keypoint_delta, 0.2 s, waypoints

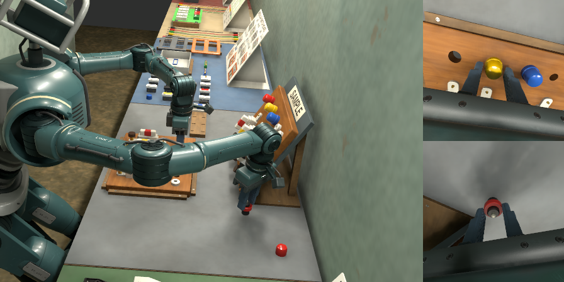R 155 742 1085, -10 99 11, -70 1 -71, 30. L -39 744 1366, 1 100 0, -3 0 -100, 37. Base. Camera 1595, 4 46 89, 100 -8 0

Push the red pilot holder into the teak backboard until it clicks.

R454486506473500478517500518 L501500500497500500497501500 B500500501
